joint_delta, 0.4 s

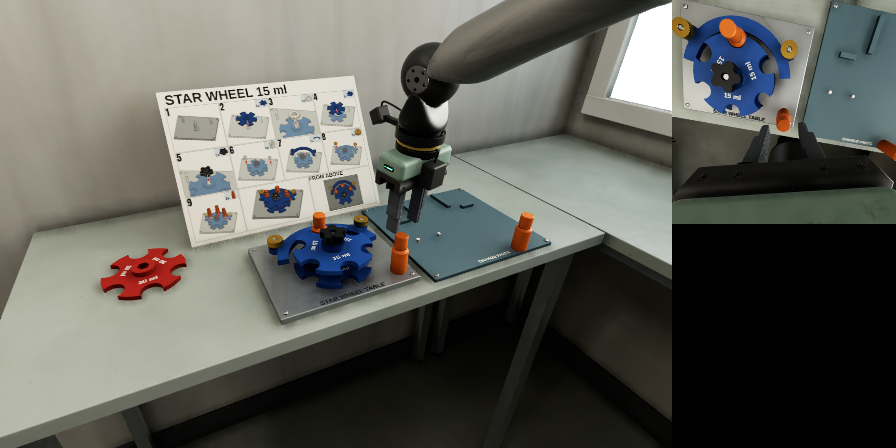R joints 20 35 19 87 -14 55 10, 625 -72 108, 9 -1 -100, -12 -99 0, 40. Torso joints 507. Base. Camera 336 399 422, 58 -63 -51, -73 -68 0

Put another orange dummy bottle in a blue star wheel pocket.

R498504498506498490503500 B500500500
